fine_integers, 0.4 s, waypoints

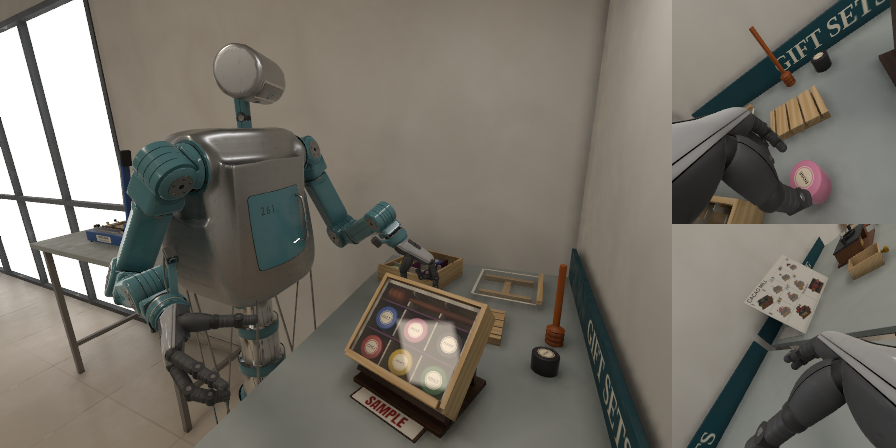R 349 -387 208, 90 41 -17, 35 -90 -27, 96, tips 15 -12 123, 21 106 124, 4 106 125. L 449 171 79, 4 -8 -100, -96 -28 -2, 37, tips 15 -11 125, 15 -83 126, 6 -43 74. Base. Camera 694 -676 499, -49 83 -26, 87 50 -5
34856,-38740,20753,-21045,-1574,-16782,9600,1502,-1200,12308,2122,10563,12425,404,10632,12533,44933,17086,7855,24789,-18701,1262,3739,1519,-1089,12453,1512,-8317,12590,641,-4339,7405,0,0,0

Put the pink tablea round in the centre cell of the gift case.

34854,-38750,20770,-21044,-1573,-16783,9600,1500,-1198,12309,2123,10560,12426,403,10630,12534,45019,17126,4294,24870,-18594,1263,4547,1518,-510,12453,1516,-8712,12581,643,-4340,7397,1,5,0
